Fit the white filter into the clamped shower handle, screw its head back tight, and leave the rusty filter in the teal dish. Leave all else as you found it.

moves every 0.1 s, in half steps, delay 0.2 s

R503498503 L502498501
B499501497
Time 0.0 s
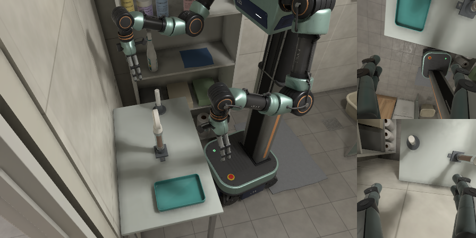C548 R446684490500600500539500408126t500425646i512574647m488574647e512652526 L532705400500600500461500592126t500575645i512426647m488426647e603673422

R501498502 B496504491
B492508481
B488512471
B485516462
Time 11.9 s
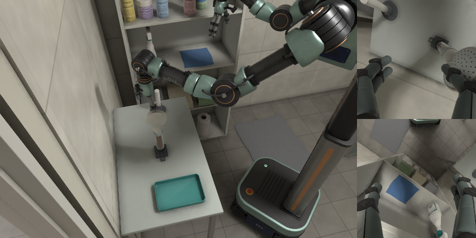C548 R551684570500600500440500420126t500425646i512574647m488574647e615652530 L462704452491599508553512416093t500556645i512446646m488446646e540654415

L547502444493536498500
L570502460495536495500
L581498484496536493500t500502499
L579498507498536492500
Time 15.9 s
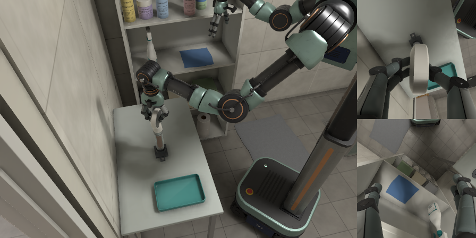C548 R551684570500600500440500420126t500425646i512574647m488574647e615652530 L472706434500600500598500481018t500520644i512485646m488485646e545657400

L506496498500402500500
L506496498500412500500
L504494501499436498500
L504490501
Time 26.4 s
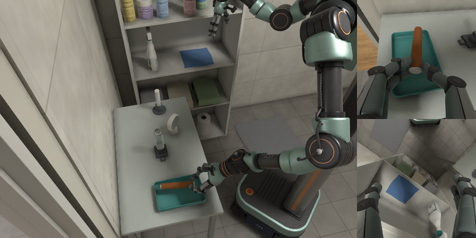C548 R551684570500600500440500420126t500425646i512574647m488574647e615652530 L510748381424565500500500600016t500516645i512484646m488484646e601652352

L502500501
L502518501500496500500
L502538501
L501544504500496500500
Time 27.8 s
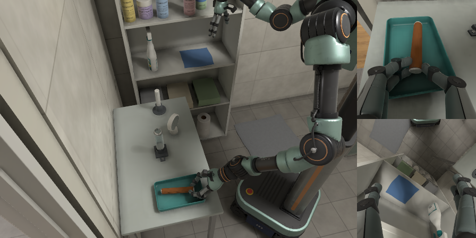C548 R551684570500600500440500420126t500425646i512574647m488574647e615652530 L510760381424565498497500600016t500517645i512484646m488484646e602662362

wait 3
Lt500493498i500505499m500506498
L504496499t500501500i500501500m500501500
Lt500502500i500499500m500498500
L504492501t500502500i500497500m500497500
L511472501t500503500i500496500m500496500
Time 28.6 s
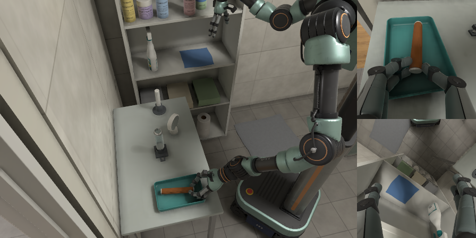C548 R551684570500600500440500420126t500425646i512574647m488574647e615652530 L510760381424565498497500600017t500517645i512484646m488483646e602662362

L519450501501500502500t500499500i500499500m500500499
L524436506502498501500t500508500i500492500m500493500
L521428517509492502500t500510500i500490500m500491500
L508428545523480502500
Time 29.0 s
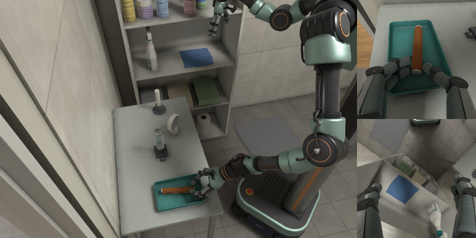C548 R551684570500600500440500420126t500425646i512574647m488574647e615652530 L511755381424565498497500600023t500520645i512481646m488480646e603658357

L492438577537466500500i500494500m500494500
L477450599547456497500
L468460608552452494500t500501500
L464464611554450492500
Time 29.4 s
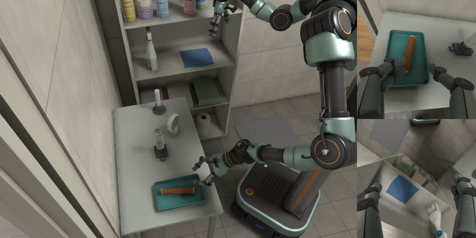C548 R551684569500600500440500420126t500425646i512574647m488574647e615652530 L513741389424565497483485597041t500530645i512472646m488472646e603652352

L461466614558448490500
L462468612555450489500
L462468612555452487500
L462468612553452483500
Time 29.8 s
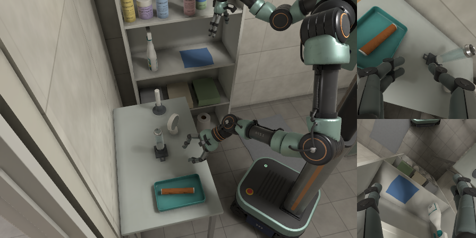C548 R551684570500600500440500420126t500425646i512574647m488574647e615652530 L505734412429570496450453573043t500531645i512471646m488470646e601663364

L462470610553452483500
L458468613555452483500
L460470612553452481500
L462470610552452479500
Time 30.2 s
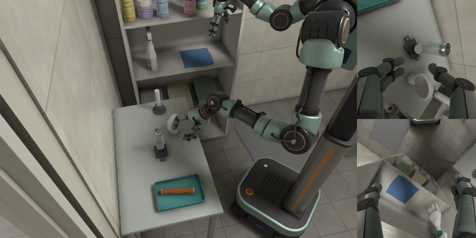C548 R551684570500600500440500420126t500425646i512574647m488574647e615652530 L497728436437578501426439529043t500531645i512471646m488470646e594674383

L464474610552454479500
L460478611552452479500
L461484608550452480500
L460486611552452479500
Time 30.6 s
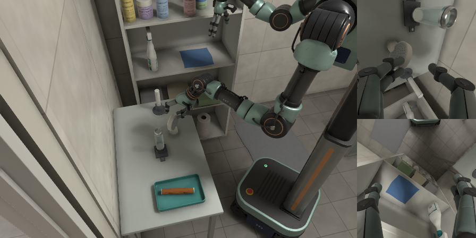C548 R551684570500600500440500420126t500425646i512574647m488574647e615652530 L488723459446583512416450478043t500531645i512471646m488470646e583678403

L464490610550454480500
L468492596545460482500
L474494580537466484500
L480494557528474488500
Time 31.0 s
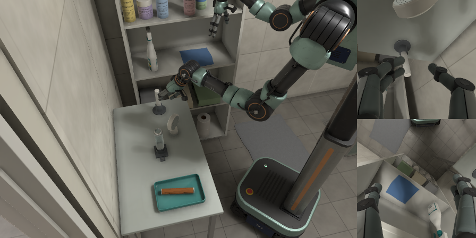C548 R551684570500600500440500420126t500425646i512574647m488574647e615652530 L480720483452584526426477437043t500531645i512471646m488470646e573675421

L489496536519482493500
L497496518
hold
hold
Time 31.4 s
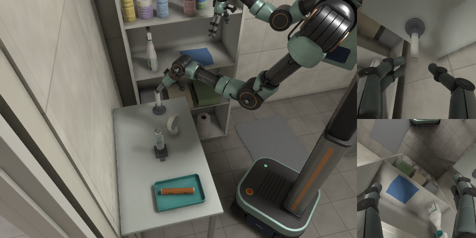C548 R551684570500600500440500420126t500425646i512574647m488574647e615652530 L475720496454582534439499421043t500531645i512471646m488470646e567672430

L503500497500500500500
L500502500t500498500i500502500m500503500
L491518507t500496500
L481534515t500498500
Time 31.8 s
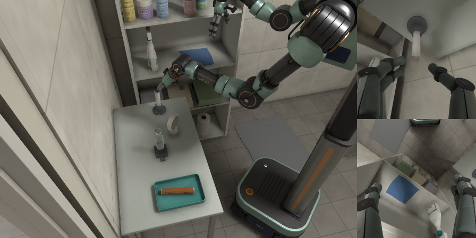C548 R551684570500600500440500420126t500425646i512574647m488574647e615652530 L475720497454582534440500420043t500531645i512471646m488470646e567671430

L478540518t500495499i500503500m500503500
L478536517t500497500
L483530513t500496500i500504500m500504500
L489524511t500497501i500504501m500504501
